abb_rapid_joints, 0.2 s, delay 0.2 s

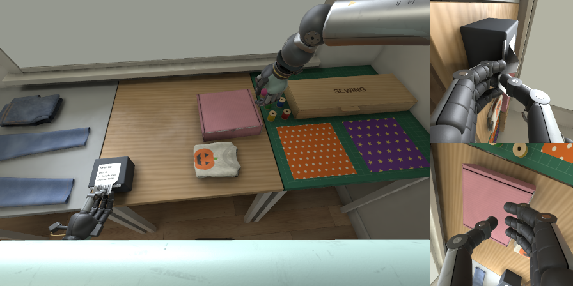R joints 112 33 -126 95 -47 5 -56, 647 -167 205, 31 17 -94, -82 -45 -35, 10, tips 0 -15 145, 23 13 146, 0 13 146, -23 13 147. L joints -38 72 -54 120 70 1 -136, 325 364 79, 96 -9 -28, 28 -1 96, 0, tips 0 6 144, 23 -3 144, 0 -8 147, -23 -2 144. Torso joints 750. Base. Head 0 57. Camera 123 1 703, 54 0 -84, 0 -100 0
T_ROB_R: MoveAbsJ [111.7,33.0,-125.9,94.8,-47.3,4.9,-56.1], vmax, fine, tool0;
T_ROB_R: g_MoveTo 9.9;
T_ROB_R: Set_thumb [0.0,-14.7,144.9];
T_ROB_R: Set_index [23.0,12.9,146.5];
T_ROB_R: Set_middle [0.0,12.9,146.3];
T_ROB_R: Set_ring [-23.0,12.7,146.6];
T_ROB_L: MoveAbsJ [-38.0,72.5,-53.5,119.8,69.6,1.5,-135.9], vmax, fine, tool0;
T_ROB_L: g_MoveTo 0.0;
T_ROB_L: Set_thumb [0.0,5.8,143.7];
T_ROB_L: Set_index [23.0,-2.6,144.0];
T_ROB_L: Set_middle [0.0,-7.5,147.0];
T_ROB_L: Set_ring [-23.0,-2.3,144.0];
Set_torso [750.5];
Set_base [0.0,0.0,0.0];
Set_head [-0.1,57.2];

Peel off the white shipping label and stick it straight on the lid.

T_ROB_R: MoveAbsJ [111.7,33.1,-125.9,94.9,-47.3,4.8,-56.1], vmax, fine, tool0;
T_ROB_R: g_MoveTo 10.1;
T_ROB_R: Set_thumb [0.0,-15.1,144.4];
T_ROB_R: Set_middle [0.0,12.8,146.3];
T_ROB_L: MoveAbsJ [-39.4,76.6,-53.6,124.5,70.1,-1.9,-136.5], vmax, fine, tool0;
T_ROB_L: Set_thumb [0.0,-1.7,139.8];
T_ROB_L: Set_index [23.0,-2.4,143.6];
T_ROB_L: Set_middle [0.0,3.4,142.0];
T_ROB_L: Set_ring [-23.0,-2.3,143.6];
Set_base [0.0,0.1,0.0];
